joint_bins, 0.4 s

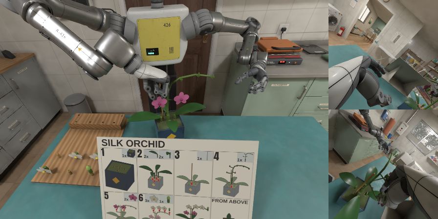R joints 111 58 -117 106 -26 31 109, 537 -33 247, 7 5 -100, -6 100 4, 1, tips 16 36 134, 18 59 135, 7 49 68, -11 46 61. L joints -44 71 12 140 55 -1 86, 423 352 200, 34 -90 -26, -93 -36 0, 61, tips 12 -12 134, 25 -90 135, 6 -89 135, -11 -44 71. Torso joints 775. Base. Camera 1025 -40 593, -78 4 -63, 8 100 -5

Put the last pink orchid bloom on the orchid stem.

126 127 128 128 127 126 127 0 128 128 128 128 128 128 128 128 128 128 128 128 128 128 128 128 128 128 128 151 128 128 128 128 128 128 128 128 128 128 128 128 128 128 128 128
